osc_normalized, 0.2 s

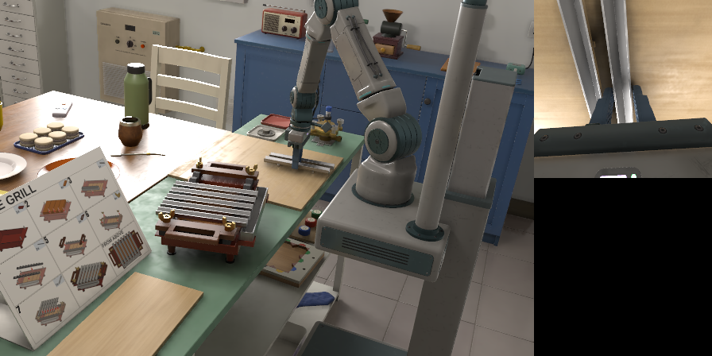R 391 -251 32, 0 0 -100, -10 99 0, 27. Base. Camera -164 1429 802, 33 -84 -43, -92 -39 7

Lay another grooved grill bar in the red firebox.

[0.000, 0.000, 0.000, -0.009, 0.011, 0.000, 1.00, 0.000, 0.000, 0.000]
